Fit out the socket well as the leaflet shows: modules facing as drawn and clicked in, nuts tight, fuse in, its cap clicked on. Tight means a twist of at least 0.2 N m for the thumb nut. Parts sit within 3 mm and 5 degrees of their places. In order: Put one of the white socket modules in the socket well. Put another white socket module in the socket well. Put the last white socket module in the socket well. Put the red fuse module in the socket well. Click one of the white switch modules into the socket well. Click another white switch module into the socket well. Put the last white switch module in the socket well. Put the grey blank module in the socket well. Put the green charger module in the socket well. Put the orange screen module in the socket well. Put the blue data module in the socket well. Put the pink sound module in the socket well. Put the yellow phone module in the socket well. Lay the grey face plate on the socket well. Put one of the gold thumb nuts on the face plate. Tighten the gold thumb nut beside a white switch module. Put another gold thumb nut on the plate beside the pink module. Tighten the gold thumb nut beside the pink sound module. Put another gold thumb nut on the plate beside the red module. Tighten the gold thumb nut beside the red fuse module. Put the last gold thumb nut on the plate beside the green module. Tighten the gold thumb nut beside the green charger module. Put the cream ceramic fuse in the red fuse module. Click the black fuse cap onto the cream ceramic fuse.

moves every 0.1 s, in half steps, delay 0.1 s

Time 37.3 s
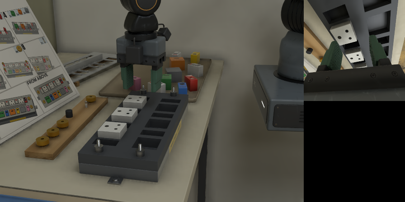C521 R496571469500600500592500461056e561473496

R558500598502550500500
R556500596502550500500
R556500596500548498500
R556500598500548498500
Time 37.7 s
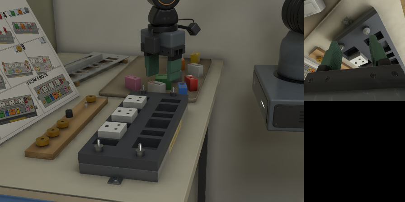C521 R509571490499600500572500431056e571466505

R556502596502550500500
R558502596502548500500
R556504596502540498500
R551512585502530498500
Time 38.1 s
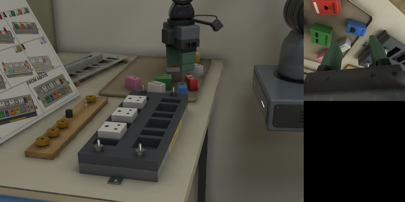C521 R521571511499600499543500410056e582462512

R536528560502518498500
R520536535500508500500
R507534516
R504524506
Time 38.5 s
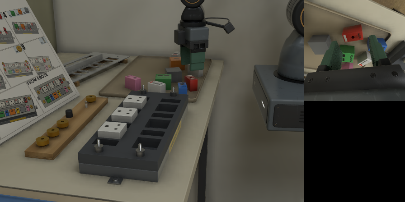C521 R529576525500600499529499404056e583462516

R500512502502500500500
R500504500
hold
hold
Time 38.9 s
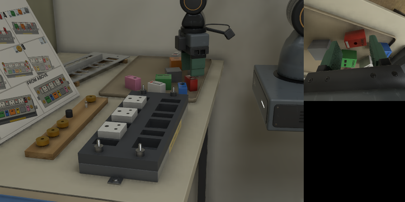C521 R529580525500600500529500404056e580463517

R498514500
R496526498
R496528498
R500522500500498500500
